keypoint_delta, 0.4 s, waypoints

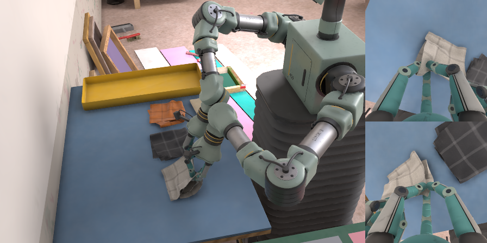R -21 884 939, -36 93 -9, 70 34 63, 2, tips 0 -7 146, 7 4 147, -9 7 146. L -4 886 831, -36 93 -9, -88 -31 36, 2, tips 0 9 146, 3 -4 147, -12 -5 144. Base. Camera 961, -3 62 78, 100 5 0

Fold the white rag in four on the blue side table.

R527525502493498499506504510t500517490i477487483m520488486 L527524503495499505503502502t500486492i480513485m516507490 B500500500
